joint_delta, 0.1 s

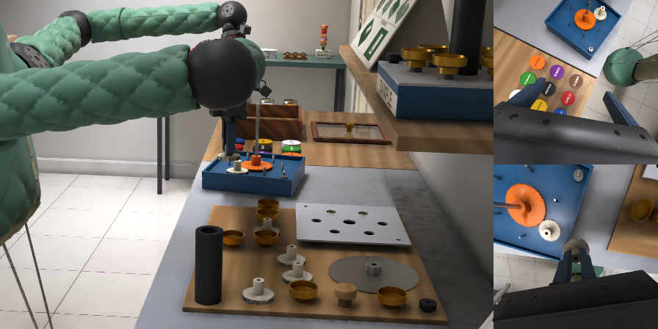R joints 102 9 -94 107 -80 84 -106, 584 213 119, 1 0 -100, 39 -92 0, 16. L joints 46 99 -36 109 124 -83 -62, 571 606 200, 12 -47 -88, -97 -25 0, 110. Torso joints 531. Base. Camera 712 -1442 547, -5 96 -27, 100 6 3

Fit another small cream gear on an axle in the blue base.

R506445500454504493558484 L501500501500500499501500 T499 B500500500
